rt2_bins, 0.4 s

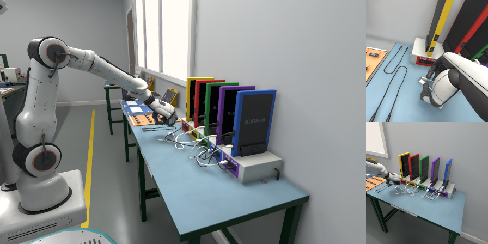R 659 238 60, 15 28 -95, 91 -42 2, 7, tips 25 46 155, 25 87 157, 9 62 105, -14 57 94, -30 55 85. Base. Camera 187 -812 452, 47 83 -30, 88 -48 2

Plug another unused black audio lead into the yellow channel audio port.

0 121 149 128 125 130 184 242 128 128 128 128 128 128 128 128 128 128 128 128 128 128 128 128 128 128
